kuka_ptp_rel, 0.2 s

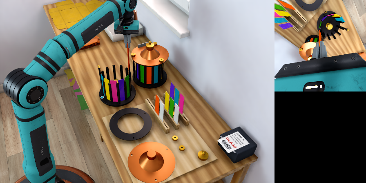R joints -16 4 77 0 99 -36, 658 167 334, 0 0 -100, -79 62 0, 2. Camera 84 -806 1072, 39 62 -68, 83 -56 -3

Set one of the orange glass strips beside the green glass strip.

PTP_REL {A1 0.01, A2 -0.45, A3 2.91, A4 0.00, A5 -2.45, A6 -0.01}
GRIP(0.0)
